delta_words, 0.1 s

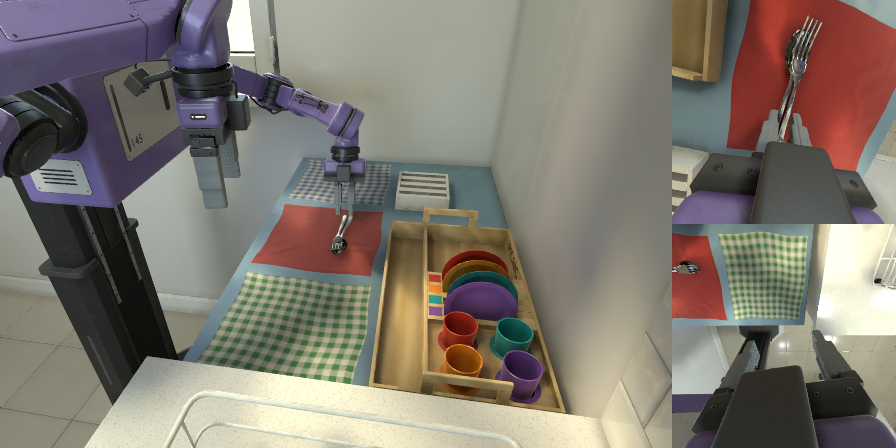R -159 259 514, -1 100 0, 1 0 -100, 77. L 10 528 895, -2 97 -24, -99 0 11, 19. Base. Camera 1405, -1 54 84, 100 2 0

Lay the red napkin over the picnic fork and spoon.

R right 30 down 31 away 27 ccw 10 tipright 1 close 2 L right 6 up 9 away 6 tipaway 1 B500500500
